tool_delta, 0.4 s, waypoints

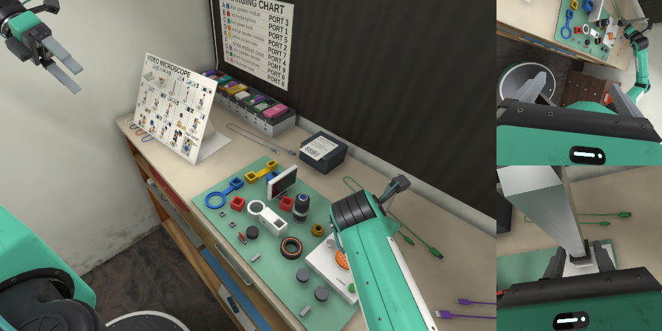R 291 535 379, 53 71 46, 65 1 -76, 47. L -384 245 552, 61 76 -22, 57 -62 -54, 110. Camera 651, -2 68 73, 100 3 0

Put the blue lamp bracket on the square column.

R500501486 L500500500
